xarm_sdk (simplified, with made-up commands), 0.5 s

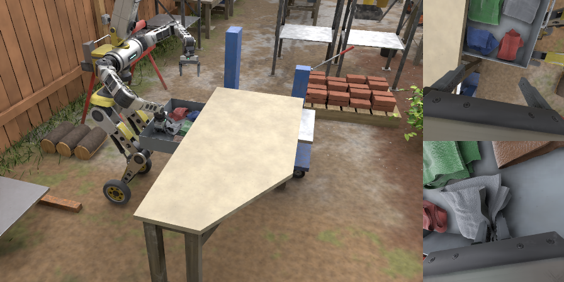R 335 -115 666, 0 36 -93, 0 -93 -36, 12. L 393 214 912, 7 -21 -98, -100 0 -7, 110. Base. Camera 1097 -1768 1803, -22 80 -56, 96 27 1
right.set_servo_cartesian([335.5, -115.1, 666.3, -158.9, -0.1, -0.3])
right.set_gripper_position(94)
left.set_servo_cartesian([393.4, 214.0, 911.6, -175.9, -11.8, -90.8])
left.set_gripper_position(850)
base.move(0.0, 0.0, 0.0)

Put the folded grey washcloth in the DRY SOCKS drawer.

right.set_servo_cartesian([335.5, -111.4, 662.4, -166.3, -0.3, -0.3])
right.set_gripper_position(62)
left.set_servo_cartesian([393.7, 214.1, 911.7, -175.9, -11.8, -90.8])
base.move(0.1, 0.0, 0.0)
